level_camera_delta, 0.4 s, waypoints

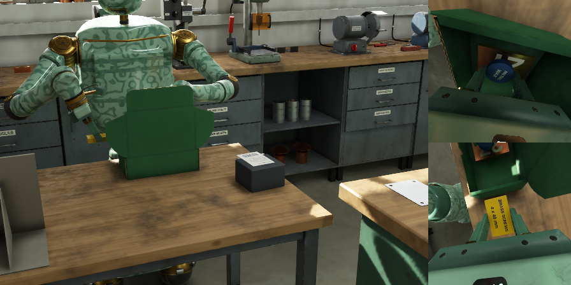R -389 507 1596, 39 91 12, 31 -1 -95, 43. L -166 594 1673, -24 97 -7, 31 0 -95, 54. Base. Camera 644, 0 32 95, 100 2 0

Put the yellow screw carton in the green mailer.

R500500500500500500491 L501517500499500500512 B500500499
